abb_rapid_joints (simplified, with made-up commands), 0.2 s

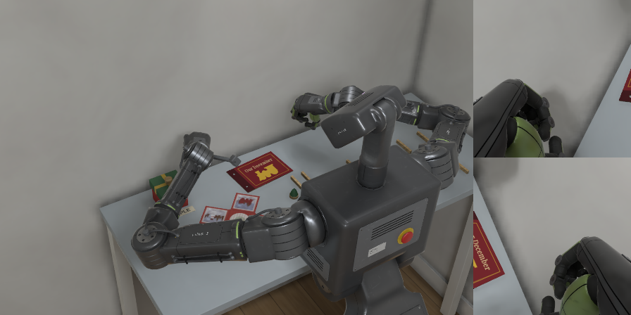R joints 64 56 -65 107 51 -45 16, 575 -199 941, 38 1 -92, 75 58 32, 0, tips 17 22 106, 19 31 83, 6 43 75, -10 40 66, -24 68 105. L joints 63 51 -64 110 42 -50 26, 574 159 949, 40 -3 -91, -76 54 -36, 0, tips 17 -25 106, 19 -31 83, 6 -43 74, -10 -40 66, -22 -40 59. Torso joints 379. Base. Camera -822 840 2250, 66 -38 -64, -50 -86 0
T_ROB_R: MoveAbsJ [64.1,56.4,-65.2,107.2,51.2,-44.8,16.4], v10, fine, tool0;
T_ROB_R: g_MoveTo 0.3;
T_ROB_R: Set_thumb [16.5,22.0,106.0];
T_ROB_R: Set_index [19.1,31.1,82.7];
T_ROB_R: Set_middle [6.2,43.4,74.8];
T_ROB_R: Set_ring [-9.9,39.9,65.8];
T_ROB_R: Set_little [-23.5,68.5,105.0];
T_ROB_L: MoveAbsJ [63.0,51.2,-63.5,109.8,42.4,-49.7,26.4], v10, fine, tool0;
T_ROB_L: g_MoveTo 0.0;
T_ROB_L: Set_thumb [16.8,-25.0,106.2];
T_ROB_L: Set_index [19.2,-31.4,83.1];
T_ROB_L: Set_middle [6.2,-43.5,74.3];
T_ROB_L: Set_ring [-9.8,-40.2,65.8];
T_ROB_L: Set_little [-21.6,-39.5,59.4];
Set_torso [379.4];
Set_base [0.0,0.0,0.0];

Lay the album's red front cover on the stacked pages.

T_ROB_R: MoveAbsJ [67.4,54.2,-68.3,101.8,64.3,-44.2,0.9], v150, fine, tool0;
T_ROB_R: g_MoveTo 0.4;
T_ROB_R: Set_thumb [16.9,21.3,105.7];
T_ROB_R: Set_index [18.9,31.7,83.2];
T_ROB_R: Set_middle [6.2,43.7,74.2];
T_ROB_R: Set_ring [-10.0,40.2,66.2];
T_ROB_R: Set_little [-23.5,71.5,106.0];
T_ROB_L: MoveAbsJ [66.0,48.5,-66.7,105.5,51.4,-48.4,15.8], v150, fine, tool0;
T_ROB_L: g_MoveTo 0.2;
T_ROB_L: Set_thumb [17.1,-24.6,106.7];
T_ROB_L: Set_index [19.0,-31.6,83.2];
T_ROB_L: Set_middle [6.3,-43.4,73.7];
T_ROB_L: Set_little [-21.4,-39.5,58.8];
